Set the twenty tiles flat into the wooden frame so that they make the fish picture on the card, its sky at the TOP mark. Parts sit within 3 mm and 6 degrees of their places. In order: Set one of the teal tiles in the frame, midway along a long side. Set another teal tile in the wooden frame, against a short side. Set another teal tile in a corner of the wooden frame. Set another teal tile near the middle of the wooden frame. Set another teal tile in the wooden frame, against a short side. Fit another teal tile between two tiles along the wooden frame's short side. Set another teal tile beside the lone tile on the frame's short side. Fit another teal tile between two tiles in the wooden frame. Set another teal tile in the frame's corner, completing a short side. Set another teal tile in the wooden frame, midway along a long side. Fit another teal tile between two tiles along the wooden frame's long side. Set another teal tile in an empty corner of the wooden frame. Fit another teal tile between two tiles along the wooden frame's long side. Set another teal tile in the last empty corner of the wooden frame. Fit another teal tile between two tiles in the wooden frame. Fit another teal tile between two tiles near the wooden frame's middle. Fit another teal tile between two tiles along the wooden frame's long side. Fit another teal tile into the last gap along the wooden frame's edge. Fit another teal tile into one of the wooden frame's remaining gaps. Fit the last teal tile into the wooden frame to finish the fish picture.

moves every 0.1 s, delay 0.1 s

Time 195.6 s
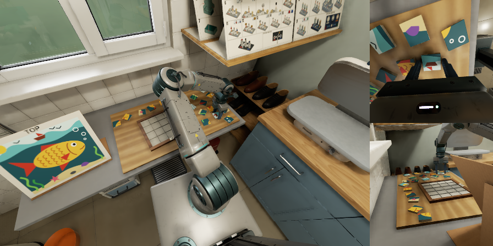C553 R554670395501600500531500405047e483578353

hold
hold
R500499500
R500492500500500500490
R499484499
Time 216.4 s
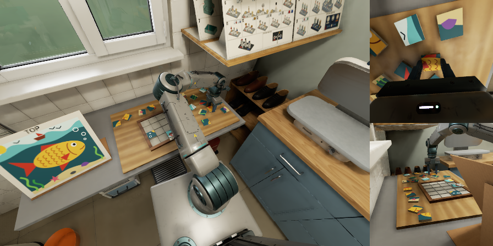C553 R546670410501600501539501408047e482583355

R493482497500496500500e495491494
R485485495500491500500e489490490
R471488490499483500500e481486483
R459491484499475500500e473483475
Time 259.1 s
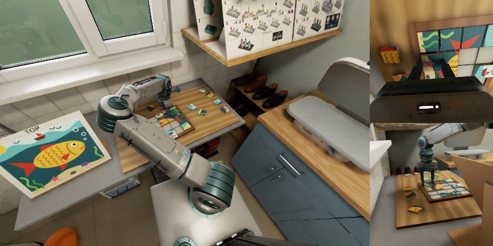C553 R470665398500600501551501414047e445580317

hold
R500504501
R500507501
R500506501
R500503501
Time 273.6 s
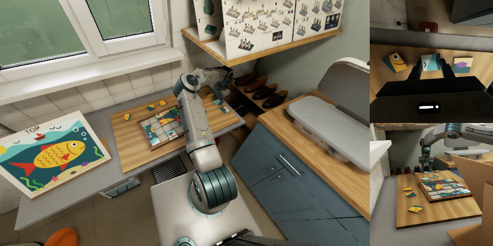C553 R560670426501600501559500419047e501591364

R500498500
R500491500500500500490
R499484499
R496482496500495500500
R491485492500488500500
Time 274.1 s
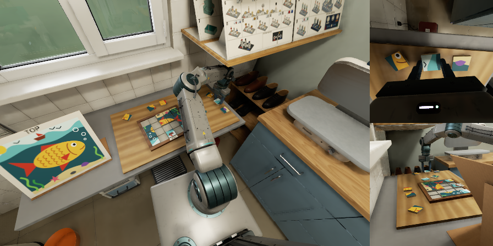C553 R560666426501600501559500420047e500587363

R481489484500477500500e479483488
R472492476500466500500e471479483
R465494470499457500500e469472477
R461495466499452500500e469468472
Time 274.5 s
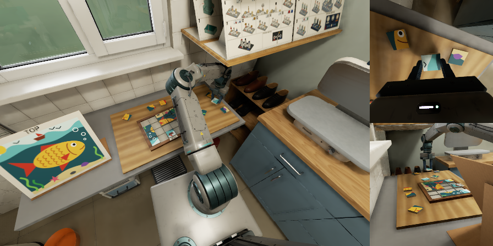C553 R551661418500600501586500449047e490577355

R460496464499449500500e471466468
R458497463500449500500e475466466
R459498464500449500500e480466465
R459499464499448499500e485467464
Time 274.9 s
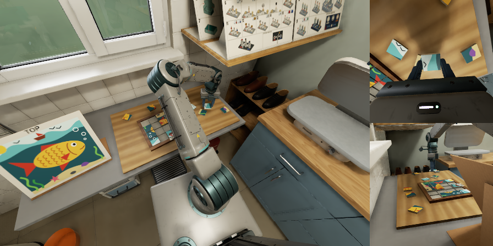C553 R536660405500600501599500512047e481566345

R459500464499448499500e489468464
R459500464499449500500e493470464
R459501464500449500500e498471465
R459502464500449500500e501473466
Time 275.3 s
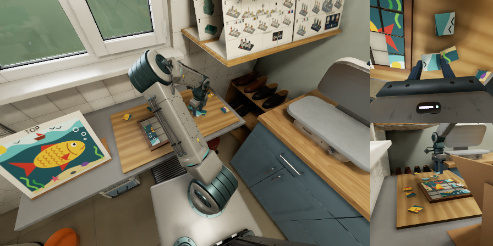C553 R516660388500600501556499583047e476549326

R460503464500449500500e504475469
R460504465499450500500e506479472
R464507468499454500500e505484478
R469509473500461500500e504490484
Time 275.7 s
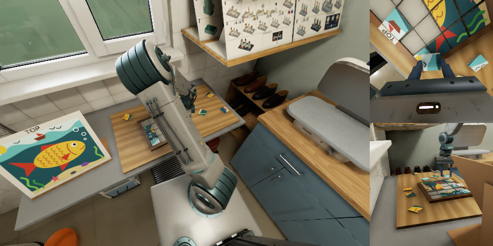C553 R498662373500600501484499599047e477540314

R478508481500472500500e503494491
R487505488500483500500e502497496
R494503495500493501500e501499499
hold
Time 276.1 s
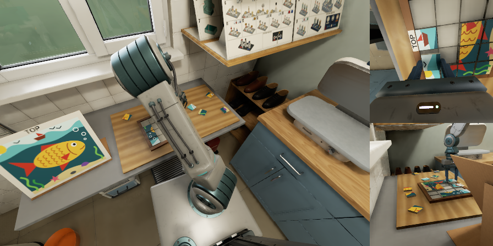C553 R490665366500600501449499586047e478538311

R500500500500500500500
hold
hold
R501503499
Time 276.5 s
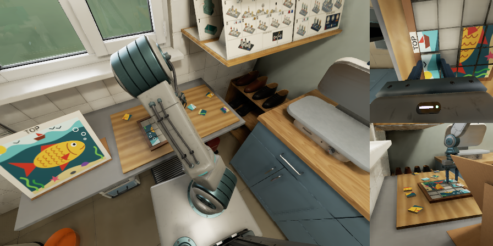C553 R490665365500600501449499586047e478538311

R501507499
R501508499
R500505499
R500502499
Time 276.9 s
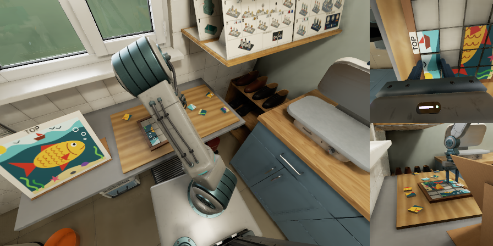C553 R490668365500600501449499586047e478539312

R500501500500500500510
R500500500500500500508
hold
R500500500
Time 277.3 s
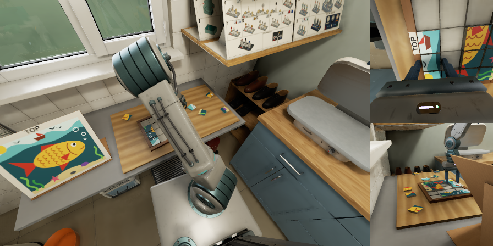C553 R490668365500600501449499586055e478539312

R501499501
R502495502500501500500
R504490504500503500500
R513489512500509500500
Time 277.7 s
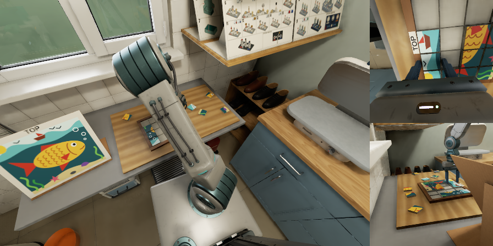C553 R490667365500600501450499586055e478538312

R523490522500516500500
R536493534499524500500e501511523
R546495542500531500500e501519533
R551498548500535500500e504525540
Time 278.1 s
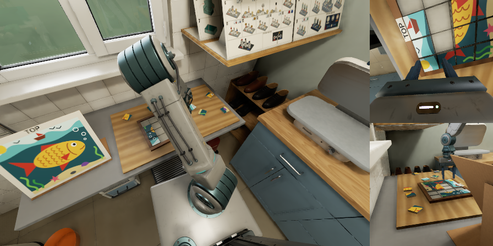C553 R502663377500600500476500597055e479543321

R552501549500536500500e507529544
R548506545500532500500e510531543
R541510538501528500500e512530538
R529510526501520500500e510524527
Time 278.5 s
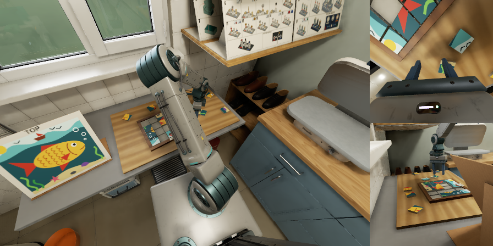C553 R524664396500600500525500597055e483556338

R518507516501512500500
R508504508501505500500
hold
R500500500500500500500
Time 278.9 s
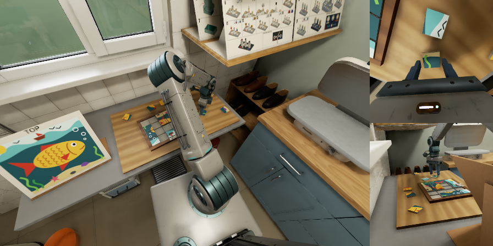C553 R530667402500600501540499591055e486560343

hold
hold
hold
R500504500
R500507500
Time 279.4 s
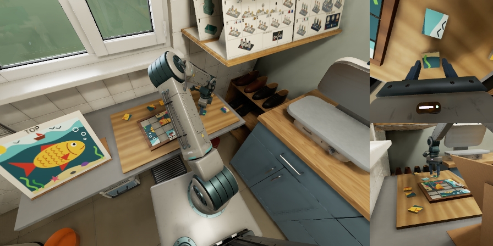C553 R530667402500600501540499591055e486560343

R500508500
R499507499
hold
R500501500500500500486
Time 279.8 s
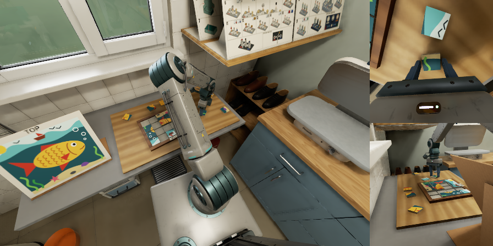C553 R530670402500600501540499591055e486561344

hold
hold
hold
R500498500
R500491500500500500490
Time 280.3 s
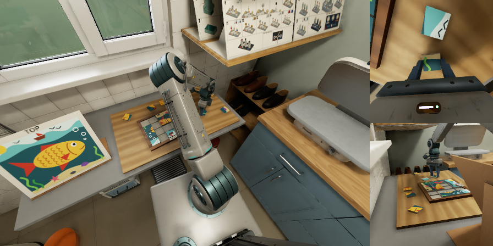C553 R530670402500600501540499591047e486561344

R499484500
R494482499500501500500
R486485496500503500500e488493488
R472489493500506500500e479494483
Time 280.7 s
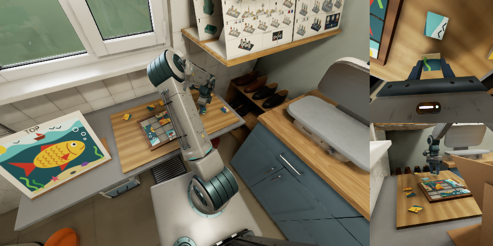C553 R528664402500600501542499591047e485558342

R458492489500508500500e474494478
R448494486500509500500e470495472
R441495484500511500500e468497469
R439496483499512500500e467499469
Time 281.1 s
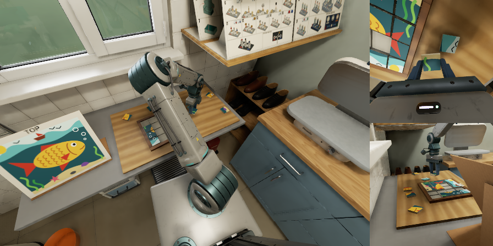C553 R506660396500600501555499584047e471555329

R438498484499512500500e469501469
R439499484500511500500e471504469
R438500484500511500500e473506469
R438501483500512500500e474508471
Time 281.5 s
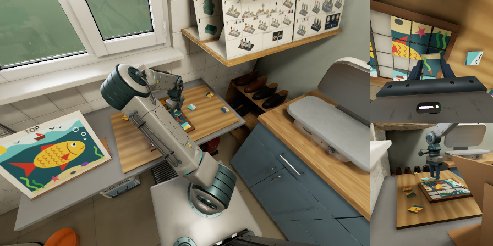C553 R480660389501600501568499573047e458557315

R439502484500512501500e475510472
R439503484500512501500e477512474
R440505484500511501500e479515476
R445508485500510500500e481516480
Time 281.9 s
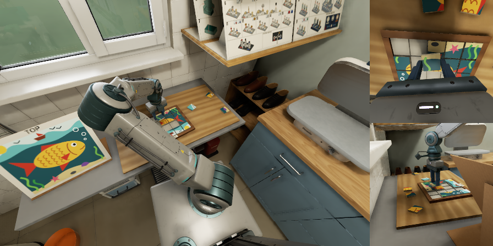C553 R453661382500600501580499560047e448562304

R453510488500509500500e484516485
R467509491500507501500e489513491
R480506495500504501500
R491502498
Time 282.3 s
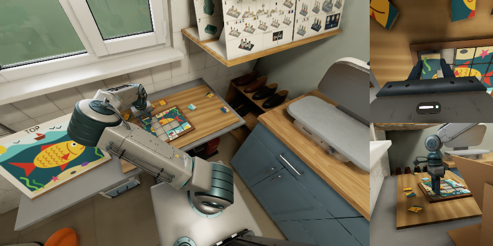C553 R438665378500600501586500552047e443568299

hold
hold
R501500500
hold
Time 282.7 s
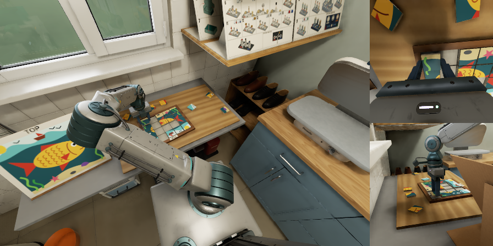C553 R437665378500600501586500551047e443568299

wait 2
R499503501
R498507501
R498508501
R499506501
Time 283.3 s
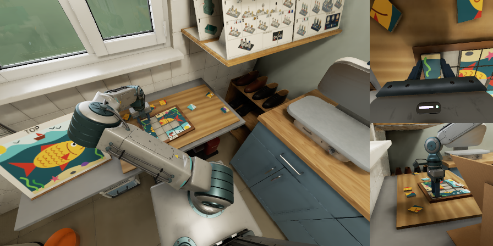C553 R436667379500600501586500551047e442569299

hold
R500501500500500500510
R500500500500500500508
hold
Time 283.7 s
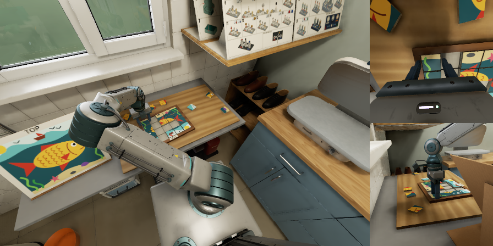C553 R436668379500600501586500551056e442570300

hold
R500499500
R498495500500502500500
R495490502500504500500
R485489506500511500500
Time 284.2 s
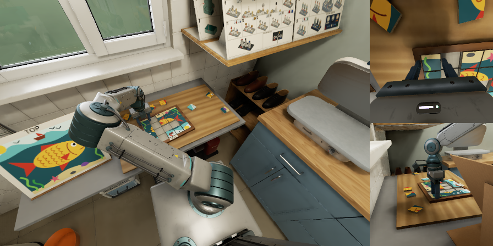C553 R436667379500600501587500550055e442569299

R473491511500519500500
R459494517500529500500e489527508
R450497522500537500500e488536515
R449503522500538500500e491539522
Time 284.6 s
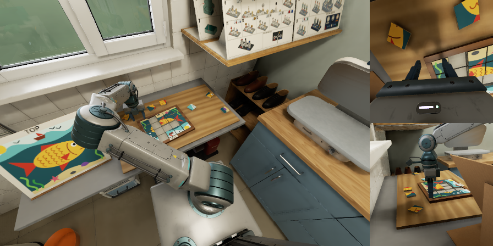C553 R422663385500600501598500518055e438579303

R454508520500534501500e496537525
R467510514500525501500
R480509508500516501500
R491505504
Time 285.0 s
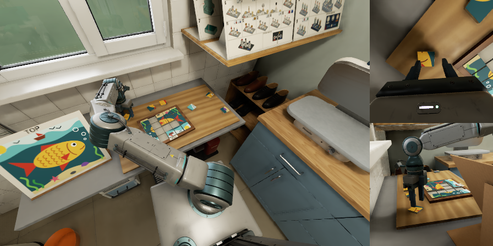C553 R405666392501600500597499475055e438592311

R497501502500502501500
hold
R501500500
hold
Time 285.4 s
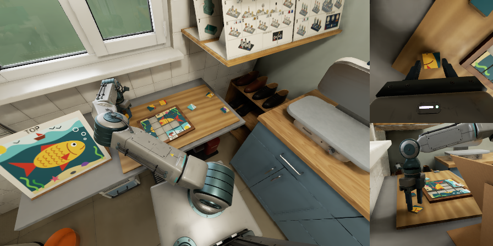C553 R404667393500600500596500471055e438593312

hold
hold
R500503500
R500507500
R501508500
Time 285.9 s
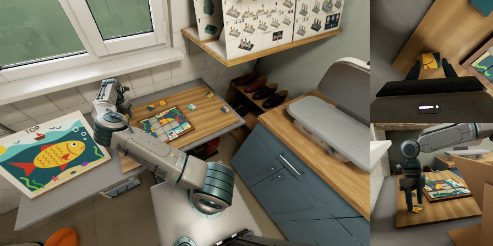C553 R404667392500600500596500471055e437593312

R501507500
hold
R500502500500500500486
R500500500
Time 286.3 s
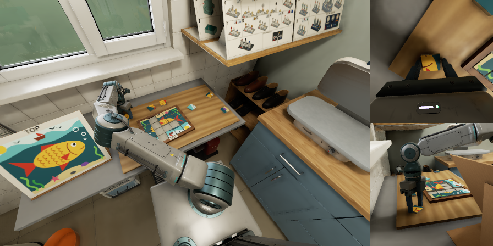C553 R404670392500600500596500471054e437594312

hold
hold
R500498500
R500491500500500500490
R501484500500499500500
